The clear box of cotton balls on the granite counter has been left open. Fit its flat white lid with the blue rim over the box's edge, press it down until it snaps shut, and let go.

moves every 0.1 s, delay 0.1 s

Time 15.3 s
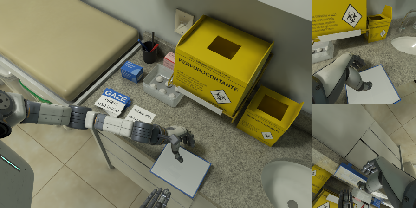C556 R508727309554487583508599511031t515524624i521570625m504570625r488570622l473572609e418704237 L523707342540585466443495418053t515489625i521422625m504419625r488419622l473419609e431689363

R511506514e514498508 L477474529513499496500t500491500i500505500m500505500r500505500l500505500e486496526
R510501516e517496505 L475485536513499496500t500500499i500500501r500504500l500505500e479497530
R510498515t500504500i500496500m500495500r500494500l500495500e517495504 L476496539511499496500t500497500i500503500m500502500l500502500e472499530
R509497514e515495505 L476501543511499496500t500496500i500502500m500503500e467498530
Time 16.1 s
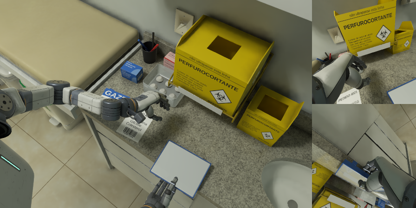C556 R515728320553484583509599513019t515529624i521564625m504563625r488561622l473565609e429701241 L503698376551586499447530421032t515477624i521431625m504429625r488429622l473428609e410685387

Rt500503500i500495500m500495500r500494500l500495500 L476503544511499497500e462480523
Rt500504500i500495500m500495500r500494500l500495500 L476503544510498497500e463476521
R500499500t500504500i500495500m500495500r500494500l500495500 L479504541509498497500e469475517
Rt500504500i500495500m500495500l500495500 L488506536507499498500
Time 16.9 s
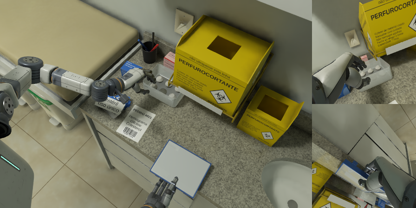C556 R515727320553484583509599513006t515531625i521553626m504552626r487552621l472555610e430701241 L493703409557581517451550428031t515476624i521430625m504430625r488429622l473428609e387671401

Rt502523492i499492496m500496497l500499500 L505505510
Rt502522492i499491496r501497499l500499500 L502503505
Rm501495497r501496498
Rl501498499
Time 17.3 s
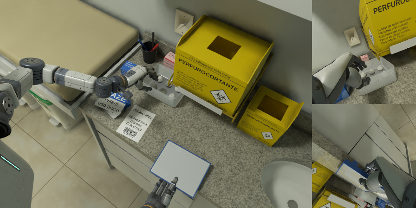C556 R515727320553484583509599513003t515534624i521552625m504552625r487552622l472555609e430701241 L495705413557581517451550428031t515476624i521430625m504430625r488429622l473428609e388672401

hold
R500500499
R500498500l500499500 L501503498
R500496500 L502507497t500496500i500505500m500505500r500505500l500505500
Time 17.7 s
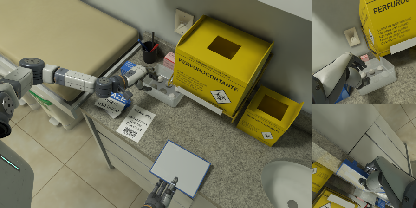C556 R515727320553484583509599513003t515534624i521552624m505552625r488551621l472554609e430701241 L495705413557580517451550428031t515476624i521430625m504430625r488429622l473428609e388672401

R500491500 L502512496
R501487500 L502516496t500496500i500505500m500505500r500505500l500505500
R502483499499500501500 L501516497t500496500i500505500m500505500r500505500l500505500
R503480498498500501500 L500512499i500505500m500505500r500505500l500505500
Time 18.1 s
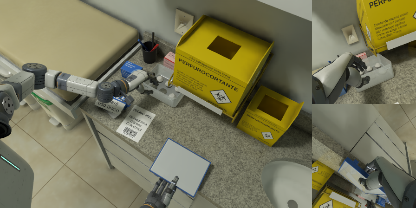C556 R515723320553485583509599512002t516535624i521554625m505552624r488550621l472553609e430701241 L496710411557581517451550428022t516472624i521435625m504435625r488435622l473433609e389676398

R504477498498500501500 L499507500t499496500i500505500m500505500r500505500l500505500
R505477497498500502500 L500503500t499496500i500505500m500505500r500505500l500505500
R505477497497500502500 L500501500t500496500i500505500m500505500r500505500l500505500
R505477497497500502500 L500501500t500496500i500501500m500505500r500505500l500505500
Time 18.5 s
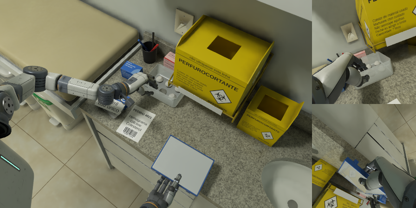C556 R517713318554490584506599508002t516535624i521554625m505552624r488550621l472553609e432700240 L496713411557580517451550428011t515467624i521441626m504442626r488441622l473440609e389678397

R505477497497500502500 Lt500496500m500505500r500505500l500505500
R505478497497500502500 L500501500t500496500m500505500r500505500l500505500
R504480497497501502500 Lt500496500m500504500r500504500
R504483497497501502500t500519493i499489495m500496498 L500501500t500495500
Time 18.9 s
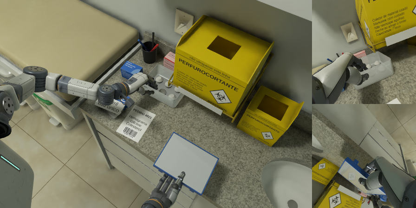C556 R519704317554496584503600503002t516535624i521554625m505552624r488550621l472553609e437697239 L496713411557580517451550428004t515463624i521442626m504447626r488448622l472446609e389678397

R503487498 L500501498t500496499i500504499m500502499r500503500l500503500e501499501
R502492499 L500501496t501491497i500506498m500503498l500502500e502500500
L501501489t501487494i500508497m500505496r500503499e502504497
L502501482m500505497l501501500e503508495
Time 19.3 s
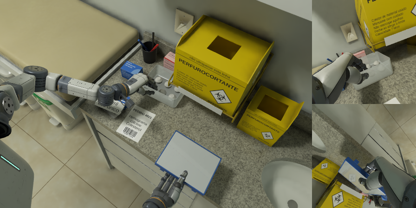C556 R520699316555498583501600501002t516535624i520554625m505552624r488550621l472553609e440695239 L496713410557580517451550428000t515461624i521444625m504448626r487450622l472448609e390678397

L504500477t501487495i499508497m500506497r500503499e506511492
L506500474m501505498e509513490
L513500473l500501500e515515487
L519500474501500500500e521516484
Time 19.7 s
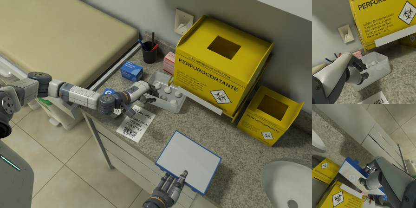C556 R520699316555498584501600501002t516535624i520554625m505552624r488550621l472553609e440695239 L498714399557580517452550428000t516460623i521444625m504449625r487453621l473449609e392682394

L525500475e526516481
L528500474e529514480
L528499473
Rt499519493 L524499472
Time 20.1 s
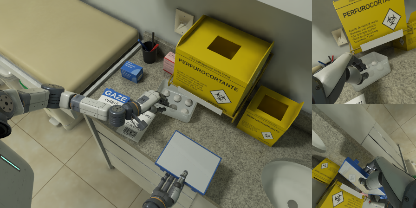C556 R520699316555498584501600501002t516535624i520554625m505552624r488550621l472553609e440695239 L508714388557580518452550428000t516460624i521444625m505449625r487453621l473450609e403689386

L517499469t500488496l500501500
L509499467
L500499468
L494500470e502507488
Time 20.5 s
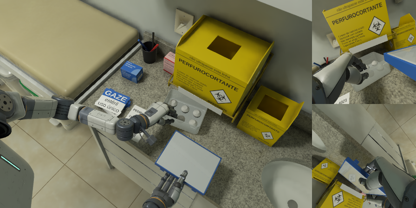C556 R520699316555498584501600501002t516535624i520554625m505552625r488550621l472553609e440695239 L514714374557581518452550428000t516460624i521444625m505449625r487453621l473450609e412693376

L489501472e498506491
L486500475e496506491
L485499477
L486500479500499500500
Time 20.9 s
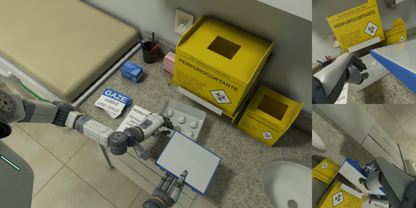C556 R520699316555498584501600501002t516535624i520554625m505552625r488550621l472553609e440695239 L508714362557580518452550428000t516460624i521444625m505449625r487453621l473450609e411697370

L489500484
L493500490
L497500495
Lt499488496m500504499
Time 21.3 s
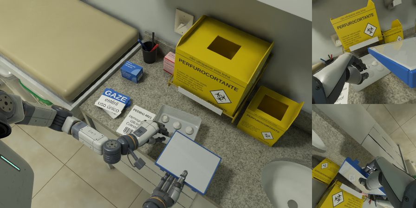C556 R520699316555498584501600501002t516535624i520554625m505552625r488550621l472553609e440695239 L505714357556580518453550427000t516460624i521444625m505449625r487453621l473450609e410699368

hold
hold
Lt499491496i500506498m500503498
Rt498519493 Lt500497499i500502499m500501499
Lt500501500i500499500m500499500r500499500l500499500
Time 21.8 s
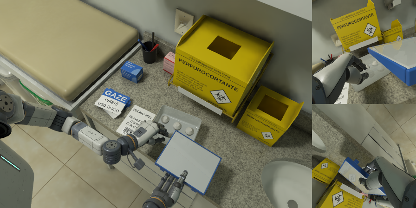C556 R520699316555498584501600501002t516535624i520554625m505552625r488550621l472553609e440695239 L505714356556581518452550427000t515461624i521443625m504449625r487453621l473450609e410699367

Lt500503500i500497500m500497500r500496500l500496500
Lt500505500i500495500m500495500r500494500l500495500
Lt500516500i500484500m500480501r500480501l499482500
Lt500513500i500488500m500483500r500484500l500481500
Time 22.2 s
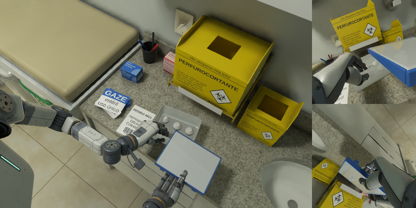C556 R520699316555498584501600501002t515535624i520554625m504552625r488550621l472553609e440695239 L505714357557580518453550427009t516465624i521439625m504445626r487448621l473446609e410699368

Li500494500m500489499l500486500
Lt499502500r500493500l500493500
hold
hold
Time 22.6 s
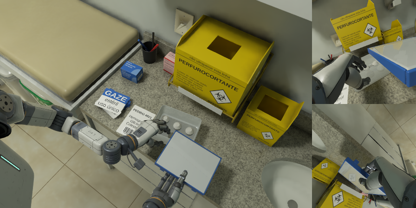C556 R520699316555498584501600501002t515535624i520554625m504552625r488550621l472553609e440695239 L505714357557580518453550428032t515476624i521430625m504430625r487431622l473428610e410699368

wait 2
L500499500
L500498500
L500495500
L499490500
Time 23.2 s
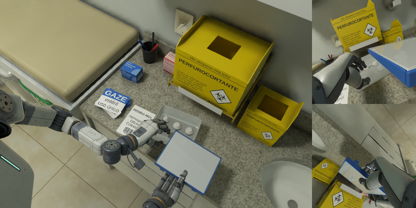C556 R520699316555498584501600501002t515535624i520554625m504552625r488550621l472553609e440695239 L505713357556580518452550427031t515476624i521430625m504430625r487429622l472427610e410699368

L497482502501501500500
R500500501499500500500 L494476506501502500500
R499499504499499500500 L488476513502504501500e493492521
R498499509499499500500 L482479521504506502500e484487531
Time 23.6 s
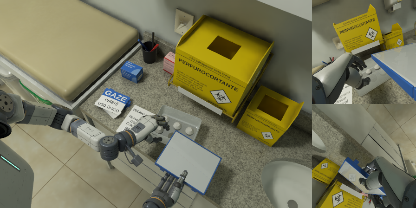C556 R520699316555499584501600501002t515535624i520554625m504552625r488550621l472553609e441695239 L504706358557580518451550429031t515476624i521430625m504430625r487429622l472427610e410698370

R497499518498498499500 L478484529505509502500e473481540
R497498525496498498500t498519493m500497499e509495513 L477489535506511503500e464472546
R495498531495497498500e515490511 L479494538508513504500e461461547
R495497535496497498500e519486511 L481497539508514504500e461450546
